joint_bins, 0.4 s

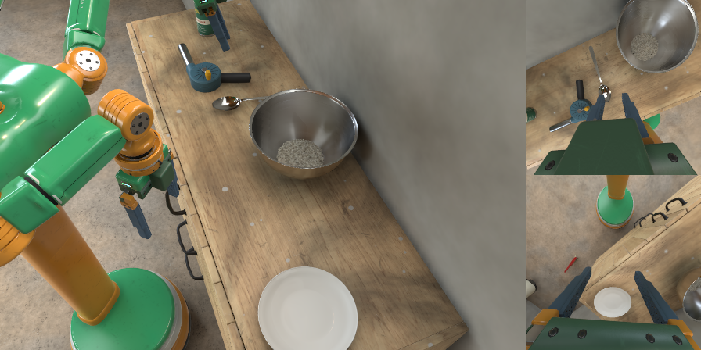R joints 119 5 -90 79 -62 97 -104, 329 12 254, 0 0 -100, 0 100 0, 80. L joints 54 126 -41 96 111 -89 8, 221 474 261, 25 11 -96, 44 -90 1, 32. Torso joints 781. Camera 649 -280 878, -24 55 -80, 92 40 0

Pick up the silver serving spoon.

128 128 128 129 128 128 128 255 121 107 118 85 103 157 135 101 128
